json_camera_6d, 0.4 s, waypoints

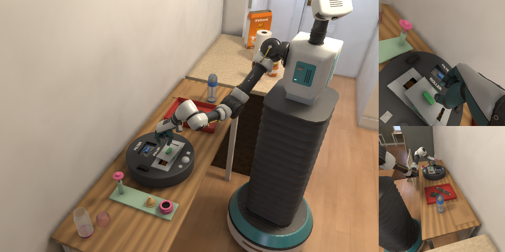R -117 78 1469, -2 77 64, -99 -12 10, 11, tips 15 28 124, 15 65 125, 6 44 75, -10 40 66, -21 39 60. Base. Camera 1126, 1 -78 -62
{"arm": {"position": [-0.117, 0.078, 1.469], "rotation": [-0.154, 0.630, -0.761, -0.988, -0.115, 0.104], "gripper": 0.011, "thumb": [0.015, 0.028, 0.124], "index": [0.015, 0.065, 0.125], "middle": [0.006, 0.044, 0.075], "ring": [-0.010, 0.040, 0.066], "little": [-0.021, 0.039, 0.060]}, "base": [0.000, 0.000, 0.000]}

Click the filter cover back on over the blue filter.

{"arm": {"position": [-0.097, 0.084, 1.463], "rotation": [-0.372, 0.583, -0.722, -0.928, -0.238, 0.287], "gripper": 0.012, "thumb": [0.015, 0.028, 0.125], "index": [0.015, 0.066, 0.126], "middle": [0.006, 0.043, 0.075], "ring": [-0.010, 0.040, 0.067], "little": [-0.021, 0.039, 0.060]}, "base": [0.000, 0.000, 0.000]}
